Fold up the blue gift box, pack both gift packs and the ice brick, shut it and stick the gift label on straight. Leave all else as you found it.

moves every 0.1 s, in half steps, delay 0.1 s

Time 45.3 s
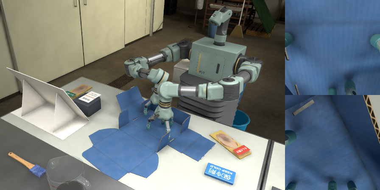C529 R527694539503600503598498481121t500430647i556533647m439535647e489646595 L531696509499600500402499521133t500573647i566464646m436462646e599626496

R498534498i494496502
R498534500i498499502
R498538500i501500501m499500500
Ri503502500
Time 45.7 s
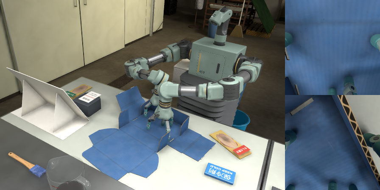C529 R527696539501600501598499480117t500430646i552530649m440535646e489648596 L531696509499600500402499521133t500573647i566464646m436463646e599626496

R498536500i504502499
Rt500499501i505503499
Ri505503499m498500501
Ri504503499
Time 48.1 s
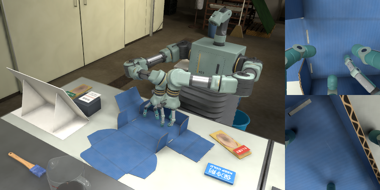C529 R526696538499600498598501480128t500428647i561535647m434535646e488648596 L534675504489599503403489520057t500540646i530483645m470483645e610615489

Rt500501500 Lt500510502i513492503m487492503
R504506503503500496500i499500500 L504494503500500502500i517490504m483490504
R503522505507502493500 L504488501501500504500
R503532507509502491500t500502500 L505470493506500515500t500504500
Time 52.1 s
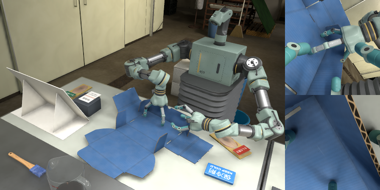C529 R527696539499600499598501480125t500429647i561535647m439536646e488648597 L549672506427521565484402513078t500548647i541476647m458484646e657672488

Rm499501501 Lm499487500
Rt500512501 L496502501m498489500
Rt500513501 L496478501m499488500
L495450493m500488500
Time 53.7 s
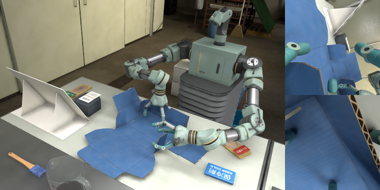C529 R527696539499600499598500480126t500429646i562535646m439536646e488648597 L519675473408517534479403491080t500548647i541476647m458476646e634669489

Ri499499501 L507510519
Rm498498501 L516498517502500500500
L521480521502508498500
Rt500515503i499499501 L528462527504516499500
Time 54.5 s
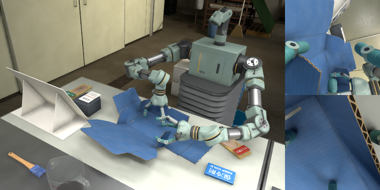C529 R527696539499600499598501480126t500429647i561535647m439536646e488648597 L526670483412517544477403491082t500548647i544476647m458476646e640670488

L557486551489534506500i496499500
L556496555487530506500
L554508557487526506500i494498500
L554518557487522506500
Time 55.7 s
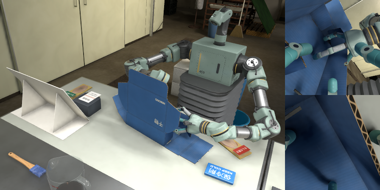C529 R527696539499600499598501480125t500429647i561535647m439536646e488648597 L546673502428520566486402515078t500548647i539478646m458476646e653671488

L496502499505498495500i501492500
L492498499512490488500
L490496498519484483500i502492500
L490498496519482485500i502492500
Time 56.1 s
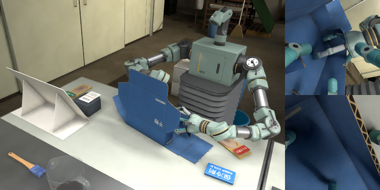C529 R527696539499600499598501480125t500429647i561535647m439536646e488648597 L545672502427521565483402512078t500548647i539477647m458476646e653671487

R503532505 L490498496514482488500
R500532500 L492502499511484492500i503492500
R497532495 L492502499509486493500
R493532491 Li504492500
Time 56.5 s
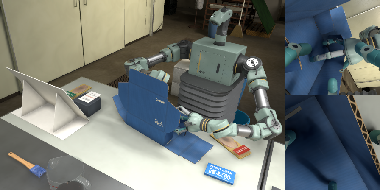C529 R526696539499600499598500480125t500429647i561535647m439536646e488648597 L544671502423520560477403503079t500548647i540477647m458476646e655672488

R490530486
R487530482m498495501
R489530482m498494501
R491530491t500509501 Li502492499
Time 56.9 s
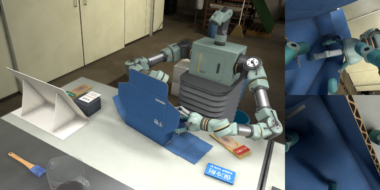C529 R525696537499600500598501479123t500434647i561535647m438536647e489647596 L544671502421520558476403501080t500548647i542476647m458476646e655672488

Rt500507501
Rt500505501
Rt500504501 Li500492500
Rt500502501m502496501
Rt500501501m503497501
Rt500500501m504497501
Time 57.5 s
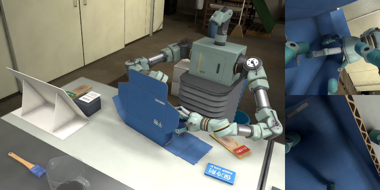C529 R524696535500600500598500479122t500436647i561535647m436534646e489647595 L544671502421520558476403501081t500548647i543476646m458476646e655672488

Rt500499501m505498501 Li499492500
Rt500497501 L496510497498504502500
Rt500496501m506499502 L495516495491512507500
Rt500495501i498500500 L493520493486520510500i499492500
Rt500494500m507499502 L491524491484522514500
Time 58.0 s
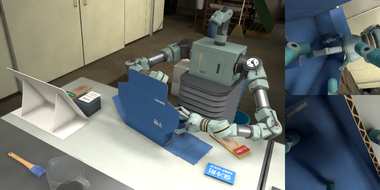C529 R525696535499600501598501479122t500435648i561535647m436533646e489647594 L544672501423520561479402506079t500548647i540477647m458476646e654672488

R499520504t500493500m507500502 L491522491486518510500
R501502508t500492499i500501500m508500501 L493520491i504491500
R502486510t500492499m508501502 Li506491500
R506468515t500494499i501500500 Li507490500m499494500
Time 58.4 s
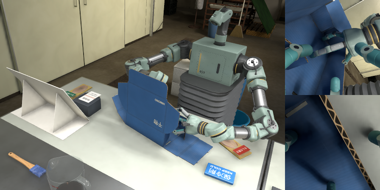C529 R525696535501600501598500479124t500430647i560535647m438534647e489647594 L543673500429521567485402514075t500548647i537478646m458482646e650671487

R508464511t500498499i501500500m506500501 Li508489500m499493500
R507472507t500502500m498501499 Li509488500m499492500
Rt500503500m496501499 Li510488500m499491500
Rm495501499 Li510488500
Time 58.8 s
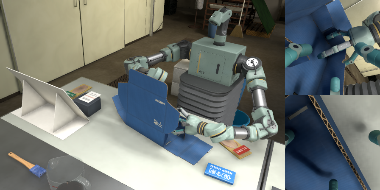C529 R525691537503600502598498479124t500427647i561535647m443535648e488644595 L543673500429521567485402514076t500548647i538477646m459482646e650670487

L498514498500498502500m498490500
Rt500501500 Li510488500m498489500
Li510488500m498488500
Li510488500m499488500
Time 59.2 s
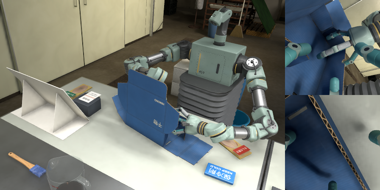C529 R526691537503600503598497480125t500429647i561535647m439535647e488644595 L543673501429521567485402514078t500548647i540477647m458480647e650670487

Li510488500m499487500
R500500502 Li510488499
Lm500488499
hold
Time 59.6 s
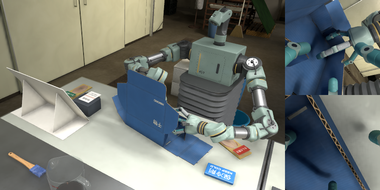C529 R526691537503600503598497480124t500430647i561535647m439535647e488644595 L543672501429520567485402514080t500548647i542477647m458477647e649670487

hold
R502464502496504497500t500502500i499499500m501499500 Lm499489499
R502428502493510493500t500510500i492495500m508495500
R500398502489514490500t500512500i490494500m509494500 Li509487499m498489499
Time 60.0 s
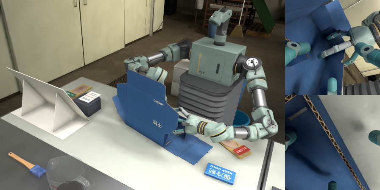C529 R526689538504600502598497478122t500431647i560535647m440535647e488644595 L543672501429521567485402514080t500548647i542477647m459476647e649670487

R499392504490516488500i490494500m509494500
R497392506490516488500t500505500i490494500m510495500
R491394507490516486500t500503500i490494500m510495500 Li508487499
R471408516490516486500t500505500i490494500m510495500 Lm497490499
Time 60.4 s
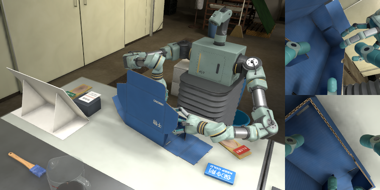C529 R525671538510599495595489470095t500442647i547527647m452528647e486636597 L543672501429521567485402514080t500548647i542477647m459475647e649670487

R447426526490516486500t500507500i490494496m510494497
R425454539490516486500t500508500i490494492m510494493
R410476545490516486500t500508500i489494488m510494490e475514585 Li508486499
R403492548492514487500t500511494i496498494m509495489e478522590 Lm497491499
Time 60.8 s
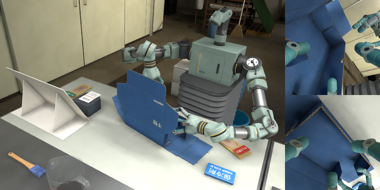C529 R517659542517598487590479462069t500451647i534519641m466520642e483631606 L543672501429521567485402514080t500548647i542477647m459475647e649670487

R401498549492514487500t500512491i496498494m504498494e482518590 Le497514508
R401500549492514487500t500512489m502498496
R403500548492516487500t500509494i497498498m502499498 Lm498492499
R403498548492516487500t500504501i494497497m506496496
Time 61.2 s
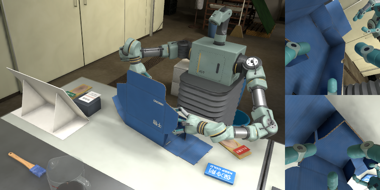C529 R500659550524595481585470456049t500466636i528516633m472516633e479634621 L543672501429521567485402514081t500548647i542476647m458475647e649670487

R403498548492516487500t500498501i499500500m500500499
R403498548492514485500t500500497i501500500 Lm498492499
R403502548492514485500t500501498i498499499m502499500 Li508486499
R408514544492514485500t500501497i501501500m499501501
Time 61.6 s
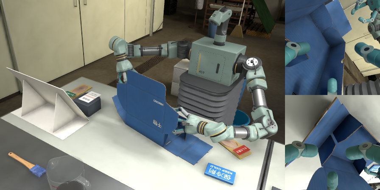C529 R484659558531592474577460451046t500467635i526515633m474515632e478635634 L543672501429521567485402514080t500548647i542476647m459475646e649670487

R417532542492516485500t500501498 Lm498492499
R440560531494514485500m498501501
R467582519494514485500t500500499
R493598503494514485500i501500500 Lm497492500
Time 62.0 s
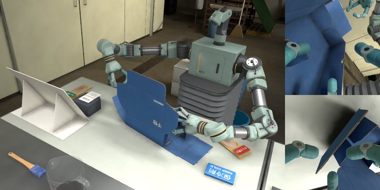C529 R471665564537587467569451446046t500469633i527516633m473516632e478637642 L543672501429521567485402515080t500548647i542476647m459476646e649670487

R512596490494514485500
R530560474
R545518460 Lm498493499
R552484453
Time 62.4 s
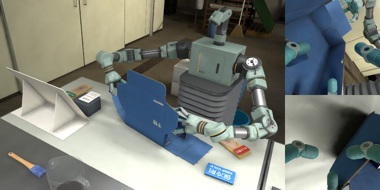C529 R473679562541583462561444444046t500468633i527516633m473516633e480646645 L543672501429521567485402515081t500548647i542476647m458475647e649670487

R554474452
R554470450
R554472450 Lm498492500
R554472450 Li507485499
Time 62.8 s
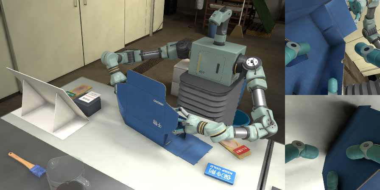C529 R481675554541583462561444443046t500468633i527516633m473516633e480648640 L543672501429521567485402515080t500548647i542476647m459476646e649670487

R554472452
R554470452
R554472452
R554482450e506514446
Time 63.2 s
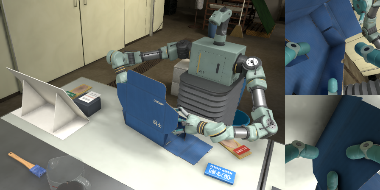C529 R490671546541583462561444443046t500468633i527515633m473515633e480648633 L543672501429521568485402515080t500548647i541476647m458476647e649670487

R554496452
R549518457
R540536464
R528552474502500502500 Li508486499
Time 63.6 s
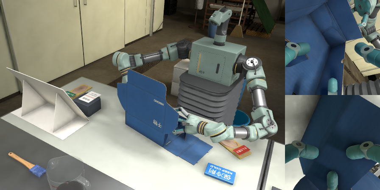C529 R498671538541583462561444443046t500468633i527516632m473515632e481650625 L543672501429521568485402514080t500548647i541476647m458476647e649670487

R521560483505500505500m499501500
R512560490514500514500
R507556493525500524500
R507550495532500531500i501498501 L498520498
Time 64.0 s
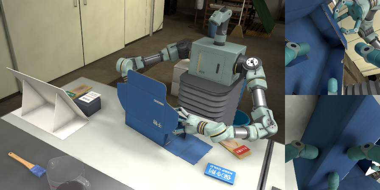C529 R501680536537586466563450441048t500468632i527517632m473517632e483654622 L543672501429521567485402515080t500548647i541476647m458476647e649670487

R507544495533500536500t500501500m499498501 L496520499m499492499
R507540497535500538500
R505538497535500538500i501498501m499498501 L496520501
R502534498535500536500t500502500 L496520501
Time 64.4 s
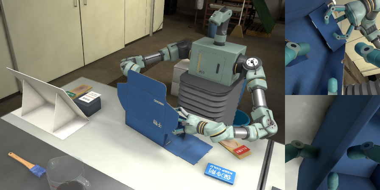C529 R502687535519597483571475434048t500468633i527516633m472516632e483650614 L543672501429521567485402514080t500548647i541476647m459476646e649670487

R500530498531502535500 L496520501
R488522496516502529500 L495520503
R477512494500500524500 L495520503
R464506494489500519500t500502500 L493520503m498491500
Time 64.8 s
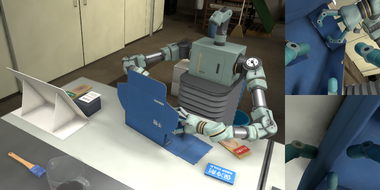C529 R501692535500600498573499432048t500468633i528516633m472516633e484644604 L542672501429521567485402514079t500548647i541476647m459477646e649670487

R460502494485500516500t500500501 L493520505
R470502495488500512500t500501500i496498499m504499499 Li508487500m497491500
R484500498t500503499i493496497m507497497
hold
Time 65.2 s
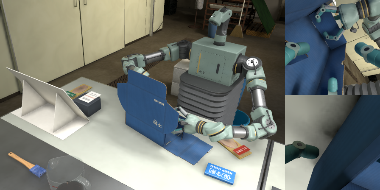C529 R495693534491599491573500432046t500470633i528517634m474516633e484644606 L542672501429521567485402515080t500548647i542475647m459476647e648670487

Rt500498500i500499499m498500500
Ri503499500m496501501
Rm495501501
R499500504t500503500i497496500m499500501 Lm497491499
